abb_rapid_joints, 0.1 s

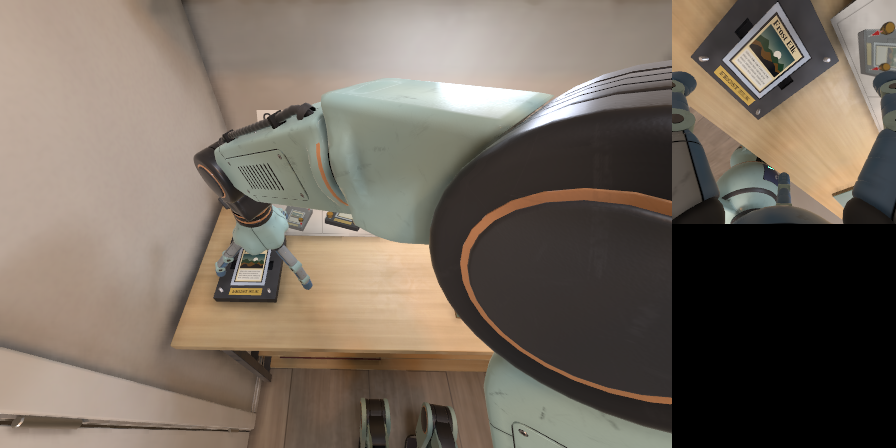R joints -49 19 96 -12 57 119, 331 372 94, 5 1 -100, 44 -90 1, 142, tips 0 -99 135, 87 50 135, -86 50 135. Torso joints 167. Base. Camera 55 216 571, 62 5 -79, 8 -100 0
MoveAbsJ [-49.4,18.5,95.5,-12.2,56.7,119.1], vmax, fine, tool0;
g_MoveTo 142.1;
Set_thumb [0.0,-99.2,135.1];
Set_index [86.7,50.1,134.8];
Set_middle [-86.1,49.7,134.9];
Set_torso [167.2];
Set_base [0.0,0.0,0.0];

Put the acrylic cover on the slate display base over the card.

MoveAbsJ [-43.8,13.0,103.0,-10.8,54.8,115.6], vmax, fine, tool0;
Set_thumb [0.0,-97.6,135.5];
Set_index [83.4,47.8,136.8];
Set_middle [-82.6,47.7,137.5];
